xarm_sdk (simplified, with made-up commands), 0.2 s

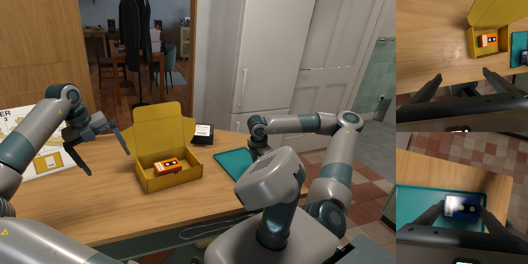R 444 -406 921, -4 -31 -95, -99 14 0, 107. L 570 230 1110, -2 -34 -94, -8 -94 34, 128. Base. Camera -177 358 1631, 73 -47 -49, -52 -85 5
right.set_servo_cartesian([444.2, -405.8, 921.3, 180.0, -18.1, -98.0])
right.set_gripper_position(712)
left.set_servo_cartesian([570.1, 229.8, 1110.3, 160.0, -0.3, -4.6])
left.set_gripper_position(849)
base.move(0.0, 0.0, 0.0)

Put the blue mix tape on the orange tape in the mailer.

right.set_servo_cartesian([444.4, -405.5, 934.3, 180.0, -18.1, -98.0])
right.set_gripper_position(646)
left.set_servo_cartesian([570.0, 229.7, 1110.4, 160.0, -0.3, -4.6])
